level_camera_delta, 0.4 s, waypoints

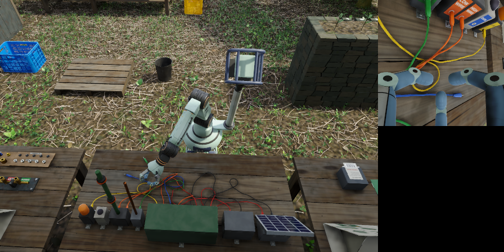R -255 1275 734, -60 71 -38, -76 -35 54, 28, tips 0 -22 133, 19 11 133, -19 11 133. Base. Camera 1359, 0 74 67, 100 0 0

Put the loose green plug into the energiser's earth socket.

R507504562503548491501t500500500i501501500m500500500 B500500500
